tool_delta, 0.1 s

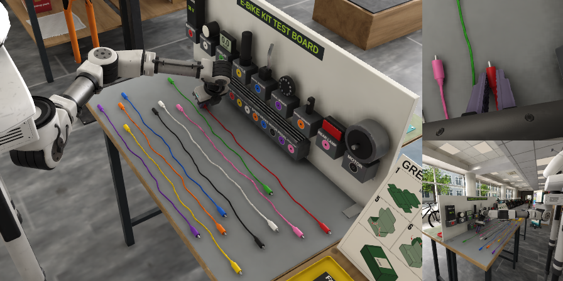R -25 1021 1339, -26 87 42, 85 0 53, 12. Base. Camera 1036, 0 67 75, 100 0 0

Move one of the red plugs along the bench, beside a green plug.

R503500497500500500488 B500500500
